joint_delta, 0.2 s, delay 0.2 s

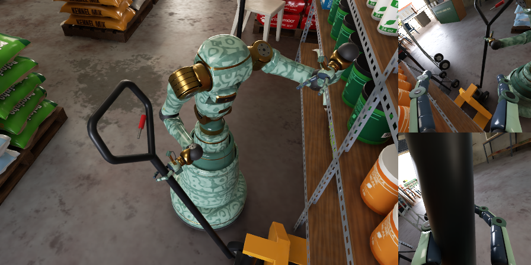R joints -25 3 9 132 106 82 12, 195 -378 781, 8 -99 -13, -93 -2 -38, 13, tips 0 -12 96, 0 12 97. L joints 64 46 -10 114 -62 90 -138, 352 123 1078, 6 -89 -45, -89 16 -43, 83, tips 0 50 96, 0 -49 97. Torso joints 270. Camera 760 -557 1645, -57 37 -73, 54 84 0

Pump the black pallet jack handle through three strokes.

R364521616425618363729498t500502500i500501500 L501500499499500500500500
